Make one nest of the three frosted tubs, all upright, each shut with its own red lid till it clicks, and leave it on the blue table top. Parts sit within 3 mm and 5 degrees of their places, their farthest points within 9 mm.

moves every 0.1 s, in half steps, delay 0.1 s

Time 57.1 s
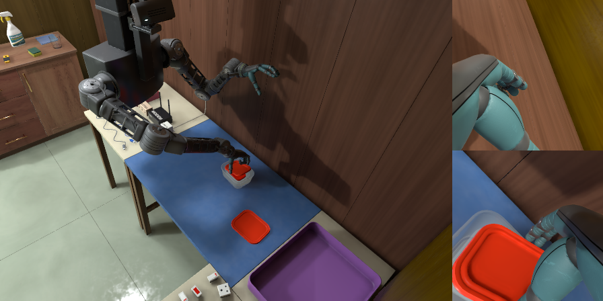C545 R537804526517597482578498563095t515491624i524601625m507602625r490541562e443714476 L558689545558538428459590514096t515512623i521394624m504394625r487393622e487760635

R500512500
R499508498
R500504500t500505501i499496501m500499500
Rt500502500i500499500m500499500
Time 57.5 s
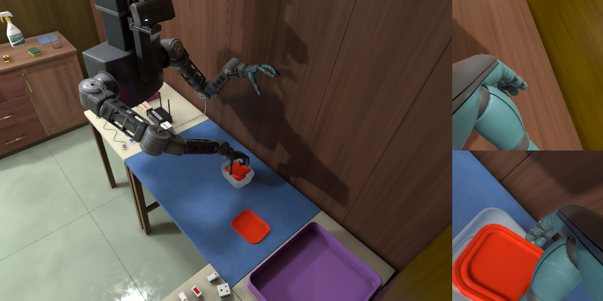C545 R536807526518597482578498563095t515491624i524601625m507602625r490541562e443717477 L558689545558538428459590514096t515512623i521394624m504394625r487393622e487760635

R500498500t500499500i500501500m500501500
R500496500t500497500i500503500m500504500
R500492500t500496499
R500482500i500504499r500500502e505482494
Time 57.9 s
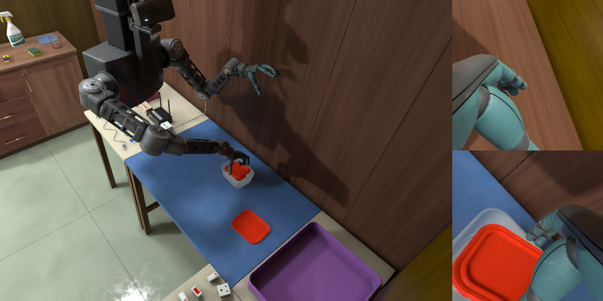C545 R536806526518597482578498563096t515488623i524604625m507605625r490541562e443717477 L558689545558538428459590514096t515512623i521394624m504394625r487393622e487760635

R500474500501500502500t500505502i500494501m500494500r500499504e504476493
R499484498506500507500t500515502i500485501m500488500
R500500500512500511500t500515502i500485501m500488500
R500510500514500513500t500511500i500489500m500488500
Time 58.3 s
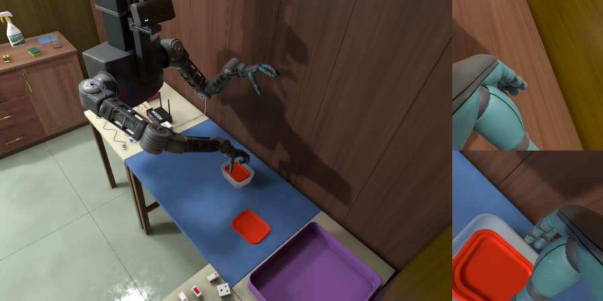C545 R536803526515598485578498563085t515495624i524594626m507597625r490540565e443713476 L558689545558538428459590514096t515512623i521394624m504394625r487393622e487760634

R501510502517500514500t500505499i500489500m500488500
R500514500519500515500t500504498i500489500m500488500
R500516500517498516500t500510500i500496500m500490500
R499512502511498509500t500511500i500496500m500495500
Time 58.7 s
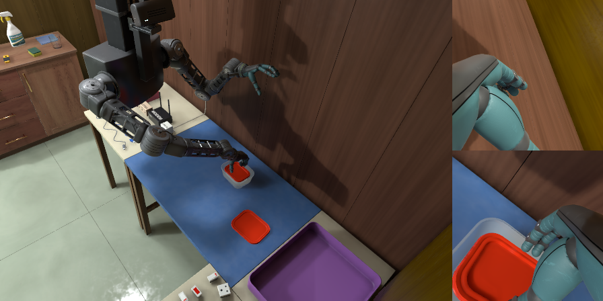C545 R536806527504600497578499563061t515505624i524580626m507583625r490540566e443718478 L558689545558538428459590514096t515512623i521394624m504394625r487393622e487760634

R499504502505500503500t500501500m500499500
R499502498t500500499i500496500m500499500r500501499
Rt500500499i500499500r500501500
Rt500504500i500499500m500498500r500500499
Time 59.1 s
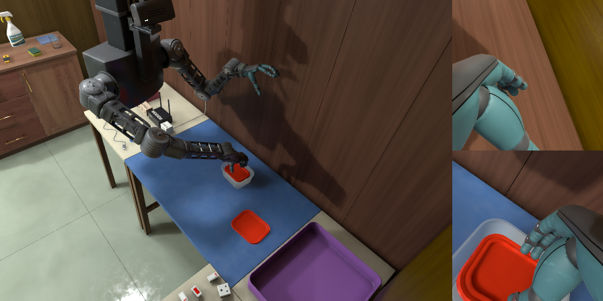C545 R536807527501600501577498563052t515511624i524577626m507579625r490540565e442722479 L558689545558538428459590514096t515512623i521394624m504394625r487393622e487760634

R500502500t500504501i500501500r500500501
R500516500t500505500i500498499m500497499
R500530500t500502500i500501500m499500500r500500501
R496534501i500501500m500501500
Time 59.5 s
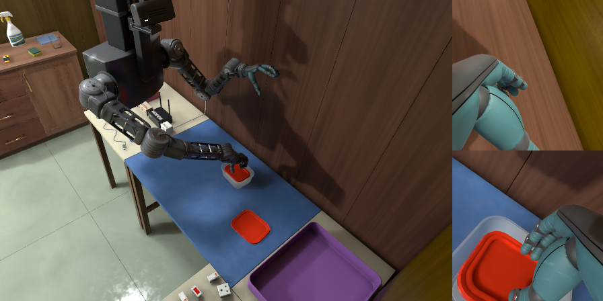C545 R536809527501600501577498563045t515516624i524576625m507577625r490541566e442723480 L558689545558538428459590514096t515512623i521394624m504394625r487393622e487760634

R492532500
R485538498
R479550498
R477552498e494522508
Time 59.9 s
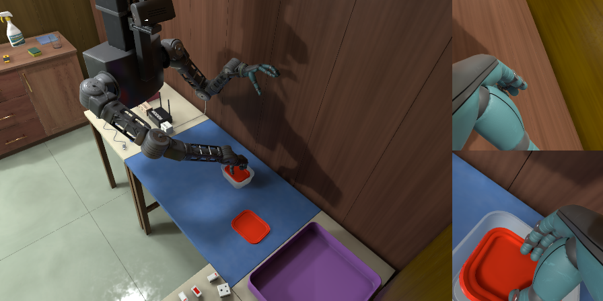C545 R536812527502600501578498563047t515515624i524577625m507577625r490540566e441726482 L558688545558538428459590514096t515512623i521394624m504394625r487393622e487760634

Rm500502501
R483536499i499502501
R489520499t500502501i499503501m500503501
R496506499t499501502
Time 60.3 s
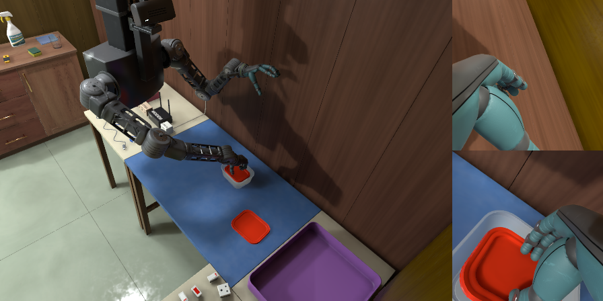C545 R536812527501600501578499563046t515516624i524577625m506577625r490540566e442725482 L558689545558538428459590514096t515512623i521394624m504394625r487393622e487760635

R500494500m500502501
R502480499t500500501
R502468499i501500500
R501476498t500500499i501499499m500499499
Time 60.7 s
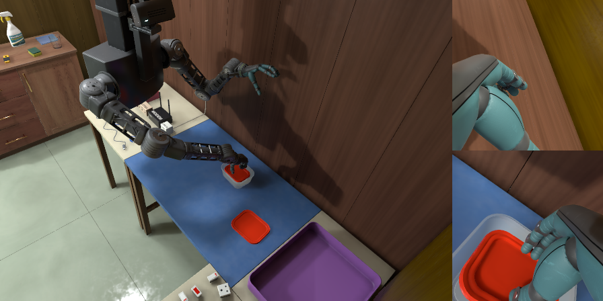C545 R536809527501600501577499563048t515516625i523579626m506579626r490540566e442724481 L558689545558538428459590514096t515512623i521394624m504394625r487393622e487760634

Rt500499499
Ri500499500
hold
R500502500
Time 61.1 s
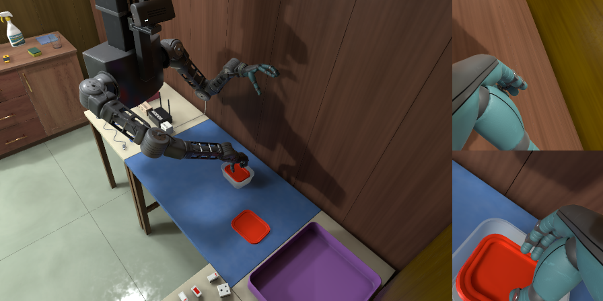C545 R536807527501600501577498563047t515516624i524578625m506578625r490540566e442722479 L558689545558538428459590514096t515512623i521394624m504394625r487393622e487760634

R501510502
R499520502499500502500
R499522502
R500518500
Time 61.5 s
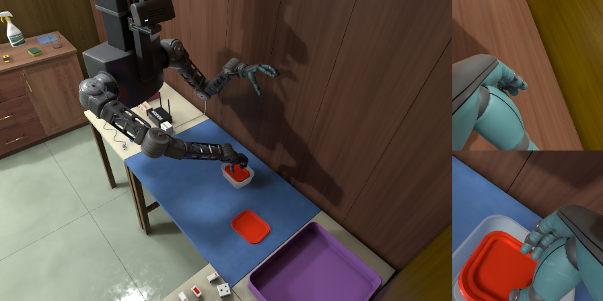C545 R536809527500600500577500563047t515516624i524578626m506578625r490540566e442723481 L558689545558538428459590514096t515512623i521394624m504394625r487393622e487760634

R500510500
R502504499
R504502499500504500500
R503502497500508500500e504488499
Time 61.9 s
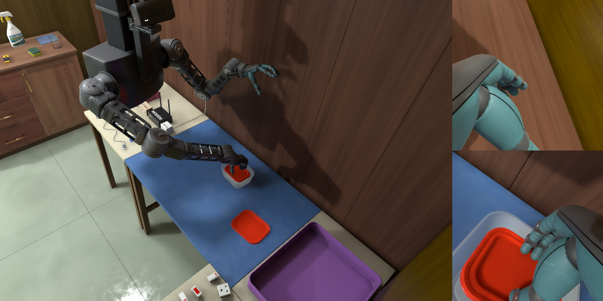C545 R536811527500600500578499563047t515516624i524578626m506578625r490540566e442725482 L558689545558538428459590514096t515512623i521394624m504394625r487393622e487760634

R501500498m500500501
R501498498
hold
R500498500
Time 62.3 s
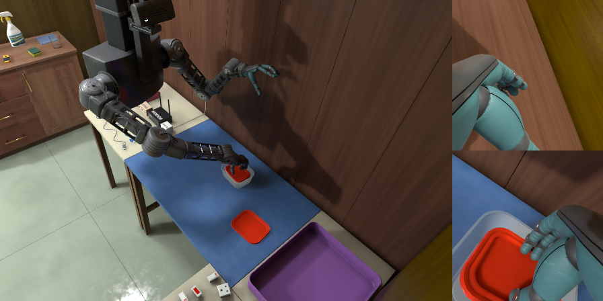C545 R536811527500600500580499560047t515516624i524578626m506578626r490540566e443723482 L558689545558538428459590514096t515512623i521394624m504394625r487393622e487760634

R500498500
R500494500
R500480500
R500468500
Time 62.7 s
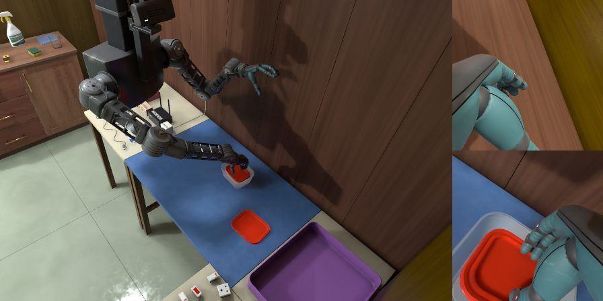C545 R536810527500600500580500561047t515516624i524578626m506578626r490540566e443723482 L558689545558538428459590514096t515512623i521394624m504394625r487393622e487760634

R501476498
hold
hold
hold
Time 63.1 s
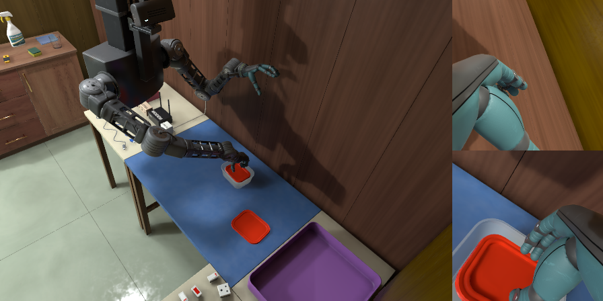C545 R536806527500600500580500560047t515516624i524578626m506578626r490540566e443720480 L558689545558538428459590514096t515512623i521394624m504394625r487393622e487760634

Ri500501500
Rt500494501i500509500m500504500r500500501
Rt499477499i499526495m500518498r499502515
Rt499462492i498540488m499534493r497525542
Rt500459485i497537486m498540488r496561546
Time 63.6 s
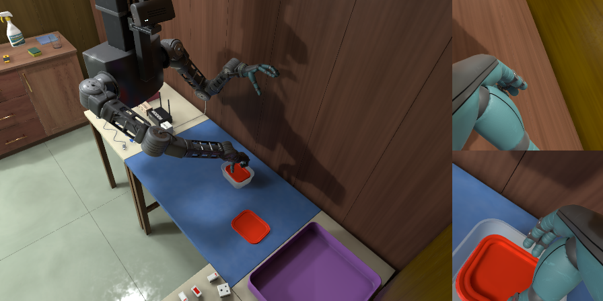C545 R536806527500600500580500560075t514502625i523595623m506589625r490540576e443720480 L558689545558538428459590514096t515512623i521394624m504394625r487393622e487760634

Rt499471484i498526486m498533485r497586520
Ri499513491r500566496
Rt501494494m499509494
Rt502497497r501510494
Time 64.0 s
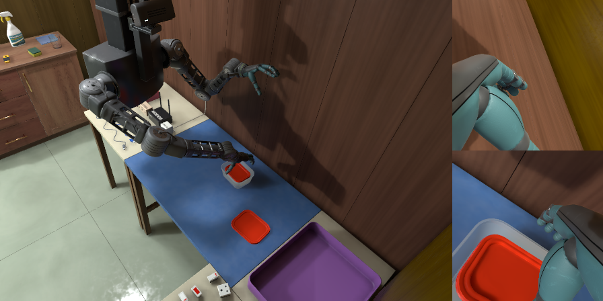C545 R536806527500600500580500561096t513466608i521628608m504628610r487626608e443720480 L558689545558538428459590514096t515512623i521394624m504394625r487393622e487760634

R500500500499500498500t502502502i500496504m500497503r500498503
R501498502496496495500t501504503i500498502m500499501
R501494502495492489500t500513508i500494503m500496501
R502492501491486484500t500503502i500498501m500499500
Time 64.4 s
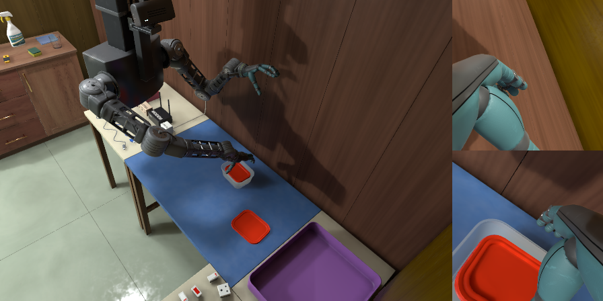C545 R537806527503600499578498562096t515467610i521627610m504628611r487626608e443720479 L558689545558538428459590514096t515512623i521394624m504394625r487393622e487760634

R502492499488482481500t500510506i500493504m500495502
R504492501488480479500t500495498i500501501m500499502
R504492501486480479500t500502502i500499501m500499501
R502492501486482479500t500512506i500494503m500497502e504480493
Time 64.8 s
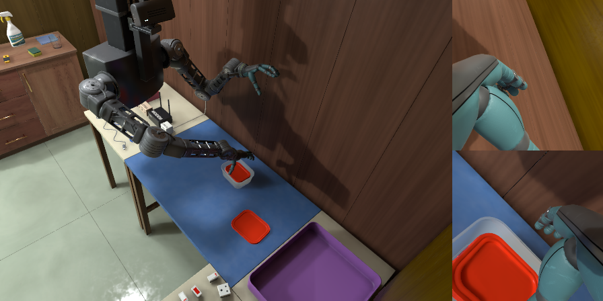C545 R538804527519598491569493572096t515473614i521623612m504624612r487626609e442718477 L558689545558538428459590514096t515512623i521394624m504394625r487393622e487760634

R502492501486482479500t500496497i500501499m500501500e504478493
R504492501484482480500t500492495e498494492
R505494503482482480500e492512494
R503496503482482480500t500496498
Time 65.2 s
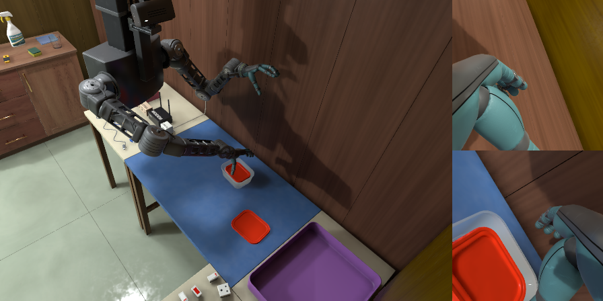C545 R540802527535592483557493582096t515470612i521624612m504625612r487626609e442715475 L558689545558538428459590514096t515512623i521394624m504394625r487393622e487760634

R502498501482484482500i500501500
R504500501486488487500
R502504499491492490500
hold
